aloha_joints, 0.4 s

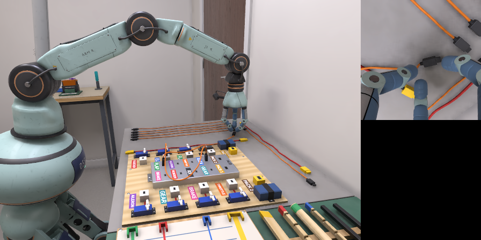R joints 0 53 55 1 63 -7, 648 3 37, 1 1 -100, 99 12 1, 27, tips 0 -13 147, 33 19 147, -12 7 147. Torso joints 270. Base. Camera 302 -831 367, 15 94 -31, 98 -17 -4
[0.000, 0.932, 0.960, 0.015, 1.100, -0.124, 0.19, 0.000, -0.013, 0.147, 0.033, 0.019, 0.147, -0.012, 0.007, 0.147, 0.270, 0.000, 0.000, 0.000]

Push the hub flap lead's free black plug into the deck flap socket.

[0.002, 0.967, 0.956, 0.002, 1.077, -0.024, 0.19, 0.000, -0.013, 0.147, 0.033, 0.019, 0.147, -0.012, 0.007, 0.147, 0.270, 0.000, 0.000, 0.000]
